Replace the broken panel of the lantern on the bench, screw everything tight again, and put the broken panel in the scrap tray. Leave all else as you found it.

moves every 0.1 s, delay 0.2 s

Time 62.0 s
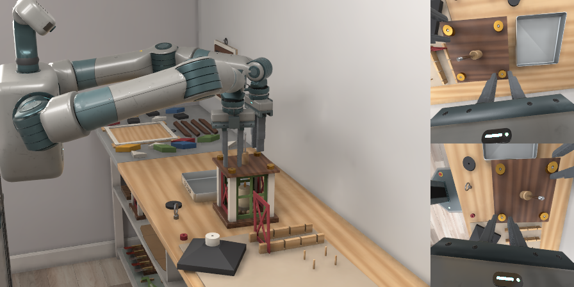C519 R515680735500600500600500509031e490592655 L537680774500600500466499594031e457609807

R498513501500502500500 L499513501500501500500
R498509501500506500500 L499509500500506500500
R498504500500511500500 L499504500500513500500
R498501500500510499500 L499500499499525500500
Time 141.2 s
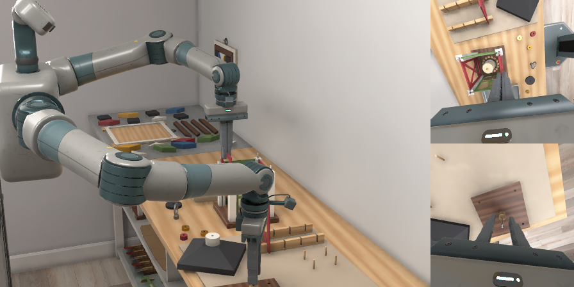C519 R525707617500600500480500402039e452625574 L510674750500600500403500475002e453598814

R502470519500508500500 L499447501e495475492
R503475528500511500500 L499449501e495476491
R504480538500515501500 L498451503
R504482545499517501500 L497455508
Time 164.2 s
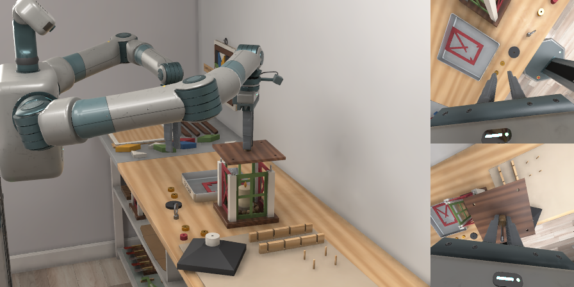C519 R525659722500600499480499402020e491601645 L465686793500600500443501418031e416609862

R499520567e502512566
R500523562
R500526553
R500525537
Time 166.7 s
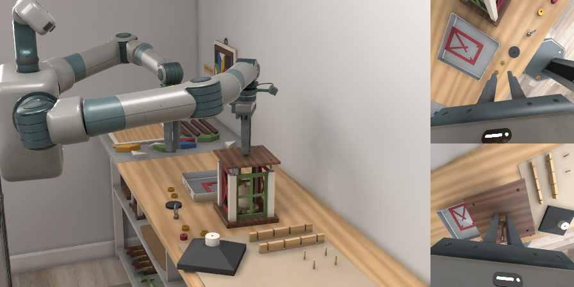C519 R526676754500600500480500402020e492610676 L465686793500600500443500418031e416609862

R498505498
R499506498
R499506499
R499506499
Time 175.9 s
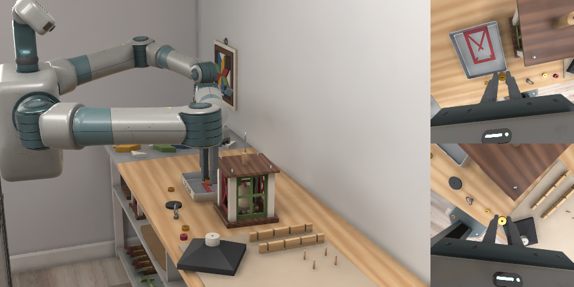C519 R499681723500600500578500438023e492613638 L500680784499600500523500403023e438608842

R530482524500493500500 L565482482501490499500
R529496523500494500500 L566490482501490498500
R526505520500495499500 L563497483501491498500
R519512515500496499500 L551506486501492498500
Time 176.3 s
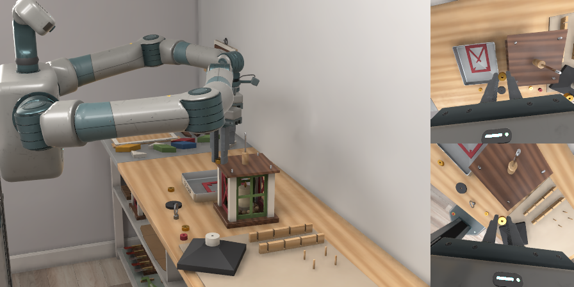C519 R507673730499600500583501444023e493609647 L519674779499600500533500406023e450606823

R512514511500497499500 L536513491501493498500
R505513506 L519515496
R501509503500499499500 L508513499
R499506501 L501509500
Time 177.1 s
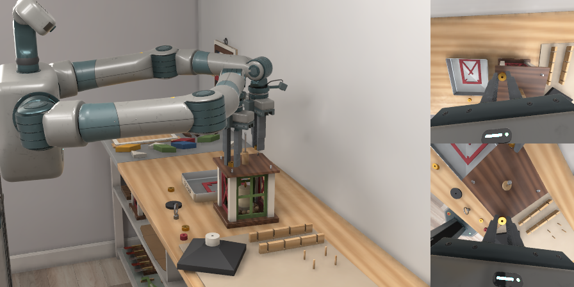C519 R514679735500600500585500448023e494613653 L537679774500600501543500410023e458612807

hold
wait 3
L497498501
hold
hold
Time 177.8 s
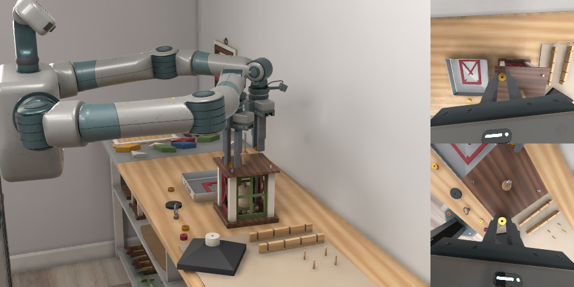C519 R515680735500600500585500448023e494613653 L537679774500600501543500409023e458612807

hold
hold
R498500500 L499500500
R498502501 L499502500
R498503501 L498504501e502501495
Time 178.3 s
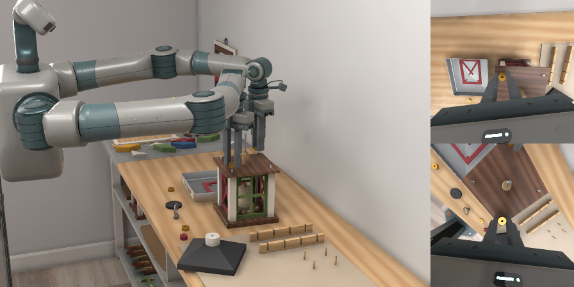C519 R515680735500600500585500448023e494613653 L537679774500600501543500410023e458612807

R498504501 L498505501
R499505501 L498505501
R498505500 L498505500
R499505500 L498505499
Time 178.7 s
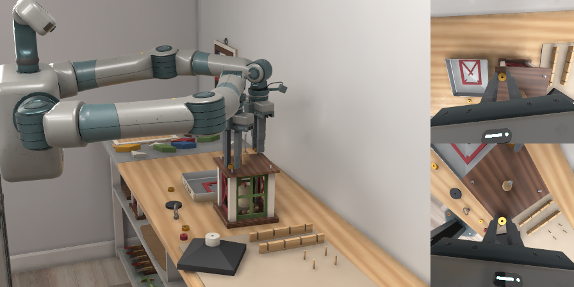C519 R514681735500600500585500448023e494614653 L537681774500600501543500410023e458612807

R499505500 L498505500
R498505500 L498506500
R499497500 L498499500
hold
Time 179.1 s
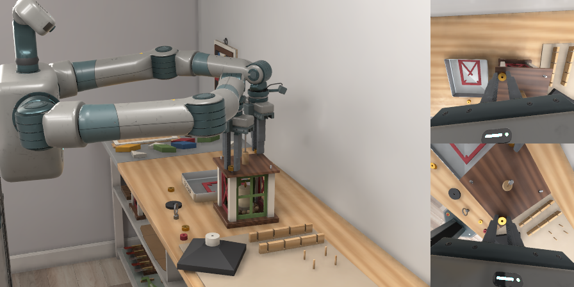C519 R514683735500600500585499448023e494615653 L537682774501600501543500410023e458612808

hold
hold
hold
R498499500
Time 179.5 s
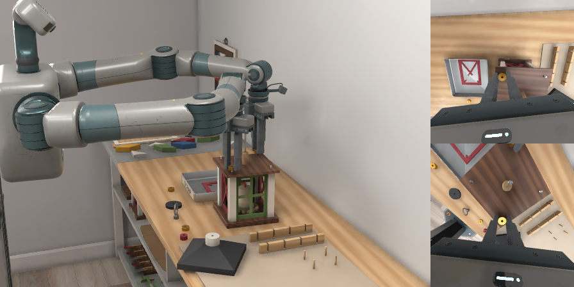C519 R514682735500600500585500448023e494615653 L537682774500600501543500410023e458612808

hold
hold
L498500500
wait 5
L498500499
hold
L497500501
hold
L499500501
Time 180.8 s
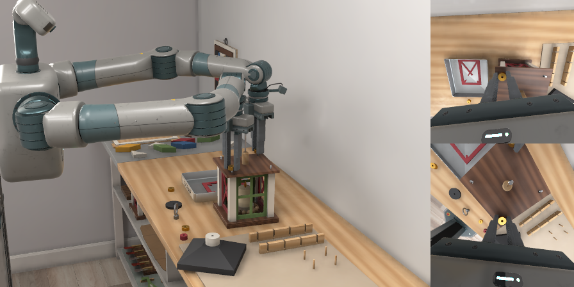C519 R514682735500600500585500448023e494615653 L537682774501600501543500410023e458612808

L500500501
hold
L500500499
hold
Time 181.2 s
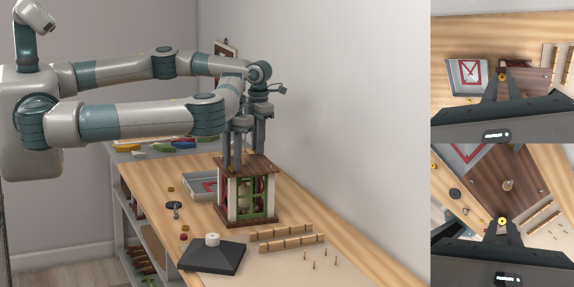C519 R514682735500600500585500448023e494615653 L537682774500600500542500409023e458612807

L499500498
hold
hold
L497499500
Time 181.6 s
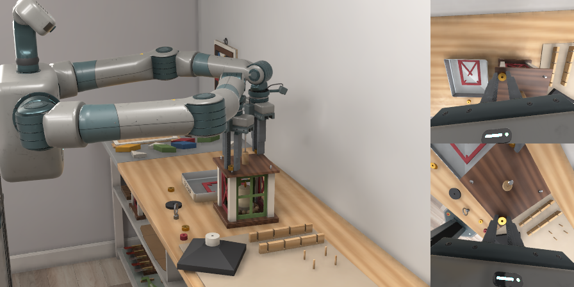C519 R514682735500600500585500448023e494615653 L537682774500600501543500409023e458612807

hold
L498500501
L498500500
L498501500
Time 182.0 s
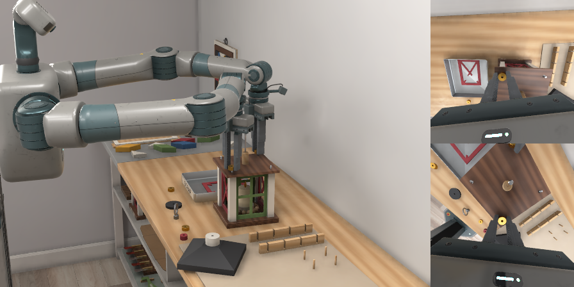C519 R514682735500600500585500448023e494615653 L537682774501600501543500410023e458612807

hold
L498501500
hold
L498501500
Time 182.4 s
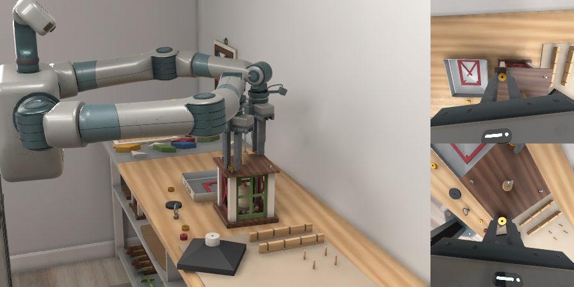C519 R514682735500600500585500448023e494615653 L537683774501600501543500409023e458613807

L498501500
L498501500
hold
L498500500
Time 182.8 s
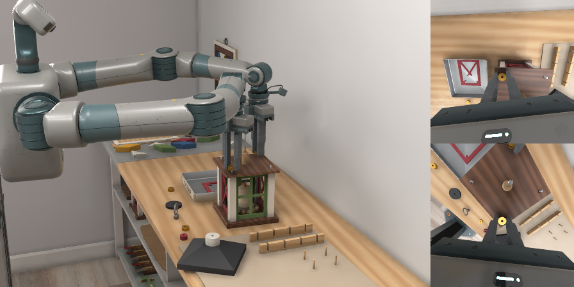C519 R514682735500600500585500448023e494615653 L537684774500600500543500410023e458613807

L498501500
hold
L498502500
hold
L498501500
hold
L498500500
hold
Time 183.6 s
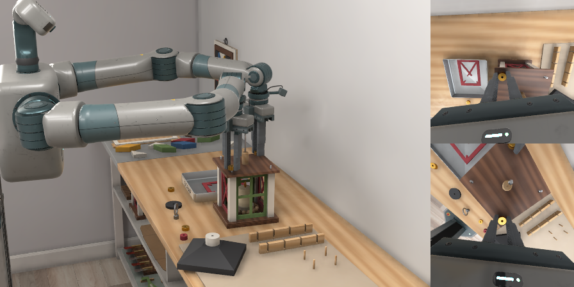C519 R514682735500600500585500448023e494615653 L537684774500600501543500410023e458613807

hold
hold
hold
L498499500
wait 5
R499501500
R499502500
R499503500
R498503500
hold
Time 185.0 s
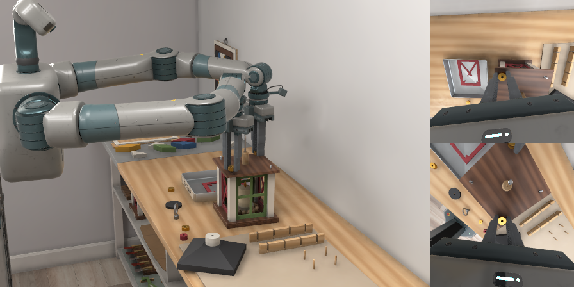C519 R514683735500600500585500448023e494615653 L537684774500600501543500410023e458613808

hold
hold
hold
hold
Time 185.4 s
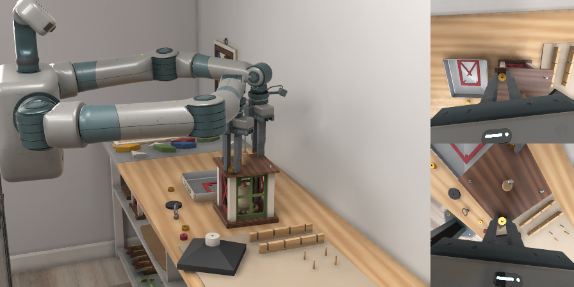C519 R514684735500600500585500448023e494615653 L537684774500600501543500410023e458613808

R499499500500496500510 L498499500500493500510
R499499500500492500509 L498499500500483500509
R499499500500483500500 L498499500500466500500
R499499500500478500500 L499499500500451499500
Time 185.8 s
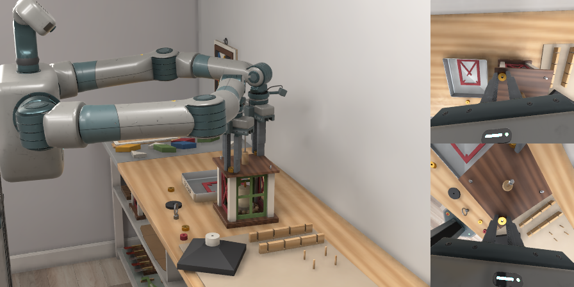C519 R514684735500600500587500451032e494616653 L537684774500600501549500413032e458613807

R499499500500481500500 L499499500500440499500e502498494
L499499500500436499500
R498499500 L498498500499435499500
L498498500499435499500
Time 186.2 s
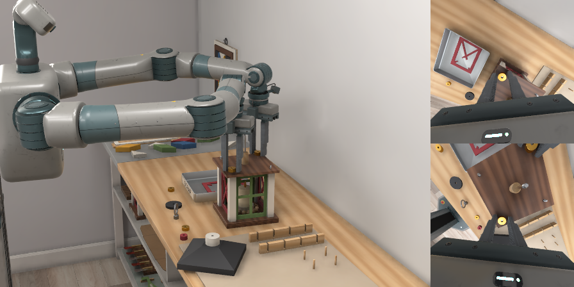C519 R514684735500600500595500470032e494616653 L537684774501600501590500457032e458613807

L498499501499435499500e502500496
L498499500499435500500
L498499500499435500500
R499499500500501500469 L498498499500439500500
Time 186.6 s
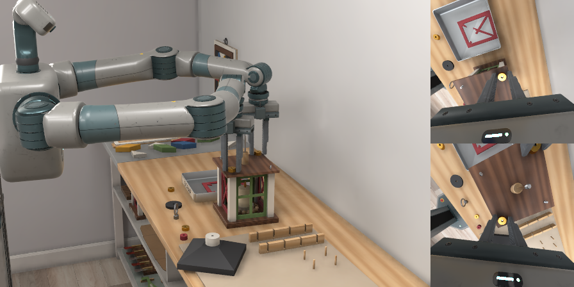C519 R514684735500600500596500471032e494616653 L537684774501600501595499530032e458612807

R499499500500508500500 L498499500500463500500e502501494
R499499500500518500500 L499499500500494500468
R499499500500537500500 L499499501500528500500
R499499500500554500500 L499500501500552500500e501504496
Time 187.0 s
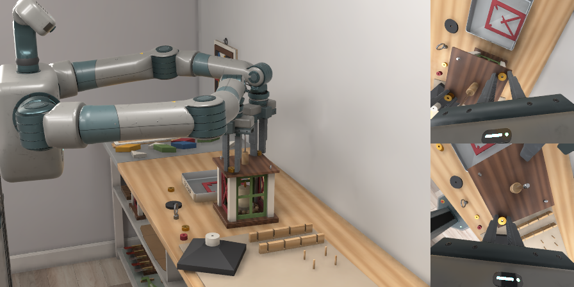C519 R514684735500600500593500463023e494616653 L537684774500600501570500571030e458611807

R499499500500566499500 L499500501500566500500
R499499500500570499500 L499500501500570500500
R498499500500571500500e500496503 L499500501500572500500
R498499500500571500500 L499500501501572500500
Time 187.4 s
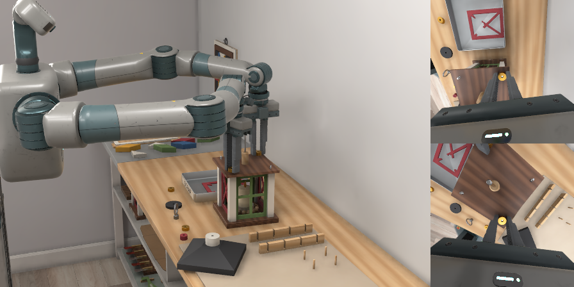C519 R514684735500600500541500409023e494616653 L537684774500600500600500504022e458612807

R498499500499572500500 L499500501501572500500e502505495
R498499501499572500500 L499500501501572500500
R498499501499572499500 L499500501501572500500
R499500501499571499500 L499500501501572500500e503504494
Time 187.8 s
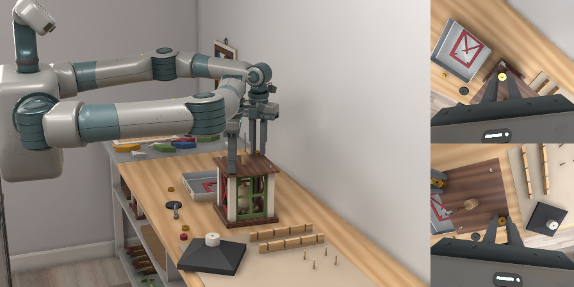C519 R514684735500600500470500405023e494614652 L537684774500600500577500437022e458613808

R499499501499571500500 L499500500501572500500
R499499501500572500500 L499500500501572500500
R499499501500572500500 L499500500501572500500
R499499501500572500500e500495504 L499500500501572500500e502503494
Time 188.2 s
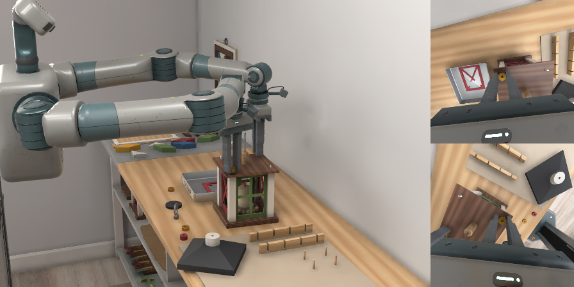C519 R514684735500600500409500457023e493613653 L537684774501600500505500400022e458614808

R500499501500572499500 L499500500501572500500
R500500501500572499500 L499500500501572500500
R500499501500572499500 L499500500501571500500
R500499501500572499500 L499500500501571500500e502504494
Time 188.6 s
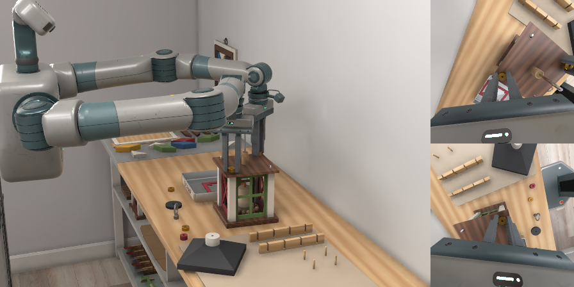C519 R514684735500600500408500538023e493611653 L537684774500600500430500429022e458615808

R500499501500572499500 L499500500501572500500
R501499501500571499500 L499500500501572499500
R501499501499571499500e499493505 L499500500501572499500e502503497
R501499501499572499500 L498500500501572499500
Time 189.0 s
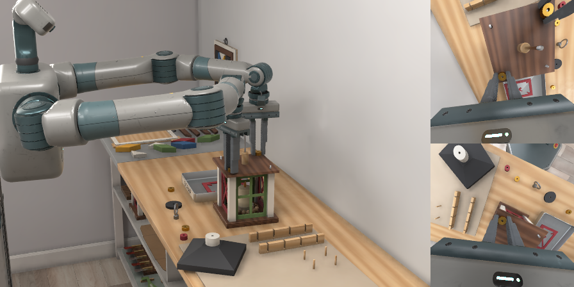C519 R514684735500600500466500594023e493609653 L537684774500600500400500503022e458616807

R501499500499572499500 L498500500501572500500
R501499500499572499500 L498500500500572500500e501502497
R501499500499572499500 L498500500500572500500
R501499500499572499500 L498500500500572500500
